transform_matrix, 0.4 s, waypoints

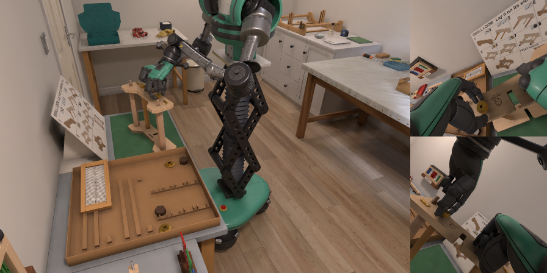R 437 44 240, 53 35 -77, 65 42 64, 0, tips 21 44 80, 17 47 124, 6 44 74, -10 41 66, -22 39 59. L 402 146 253, -1 1 -100, -91 -42 0, 31, tips 15 -24 124, 24 -69 125, 6 -69 126, -10 -40 66, -22 -39 60. Base. Camera 565 1252 750, -27 -80 -54, -95 32 0
right matrix: -0.547 0.645 0.533 0.437 0.837 0.423 0.347 0.044 -0.002 0.636 -0.772 0.240; gripper: 0.000; thumb: 0.021 0.044 0.080; index: 0.017 0.047 0.124; middle: 0.006 0.044 0.074; ring: -0.010 0.041 0.066; little: -0.022 0.039 0.059
left matrix: 0.424 -0.906 -0.007 0.402 -0.906 -0.424 0.012 0.146 -0.014 0.002 -1.000 0.253; gripper: 0.031; thumb: 0.015 -0.024 0.124; index: 0.024 -0.069 0.125; middle: 0.006 -0.069 0.126; ring: -0.010 -0.040 0.066; little: -0.022 -0.039 0.060
base: 0.000 0.000 0.000

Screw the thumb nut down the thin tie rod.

right matrix: -0.545 0.658 0.520 0.438 0.839 0.429 0.335 0.043 -0.003 0.619 -0.785 0.226; thumb: 0.021 0.044 0.081; index: 0.016 0.046 0.123; middle: 0.006 0.043 0.075; little: -0.022 0.038 0.060
left matrix: 0.426 -0.905 -0.003 0.404 -0.904 -0.426 0.015 0.147 -0.015 -0.004 -1.000 0.248; thumb: 0.015 -0.023 0.124; index: 0.024 -0.070 0.125; middle: 0.006 -0.070 0.125; ring: -0.010 -0.040 0.065; little: -0.021 -0.039 0.060
base: 0.000 0.001 0.000
